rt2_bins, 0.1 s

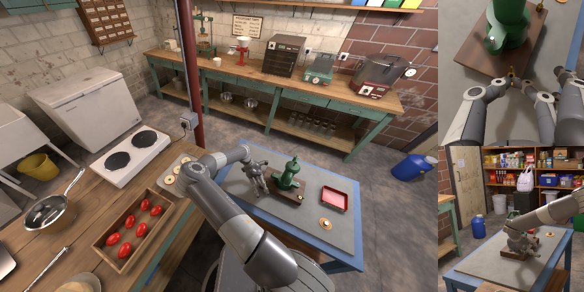R 587 18 879, -2 -58 -82, -100 -6 7, 0, tips 0 -10 175, 30 94 176, 0 11 178, -30 104 173. Base. Camera 18 174 1770, 66 14 -74, 21 -98 0

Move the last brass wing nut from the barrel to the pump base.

0 128 128 128 128 128 128 254 128 127 128 128 128 128 128 129 128 128 128 128 128 128 128
